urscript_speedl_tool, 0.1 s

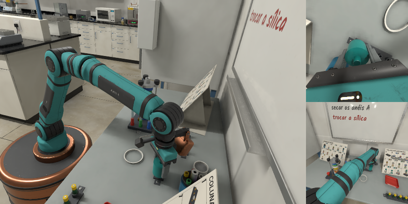R 65 536 466, -1 100 0, -43 -1 90, 55. Camera 588, 3 49 87, 100 -7 0

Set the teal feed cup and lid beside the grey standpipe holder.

speedl(in_tool([0.000, 0.000, 0.000, 0.00, 0.00, 0.00]), a=5)
rq_move(78)
